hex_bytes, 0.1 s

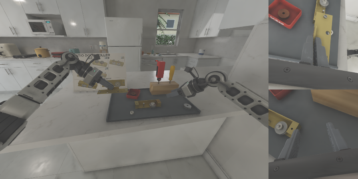R 216 266 449, -54 65 54, 70 -1 71, 52. L -122 210 423, 76 64 10, 13 0 -99, 4. Base. Camera 349, 0 47 88, 100 0 0

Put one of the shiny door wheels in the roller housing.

75386F7407C381782D863800800800800800800FFF800800800
